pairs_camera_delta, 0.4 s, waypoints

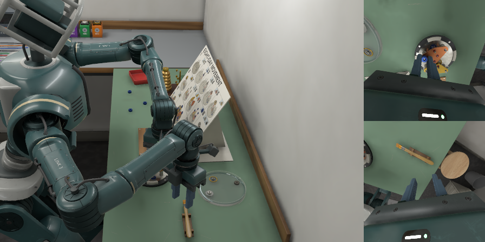R 2 208 1133, -5 83 55, 70 42 -57, 40. L -66 141 1378, -5 83 55, -96 -18 20, 15. Base. Camera 935, 5 -84 -55

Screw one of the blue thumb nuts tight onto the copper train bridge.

R: position x=+0 y=+0 z=+0 | L: position x=+0 y=+2 z=+1 grip=-8 | base forward=+0 left=+0 turn_left=+0.0
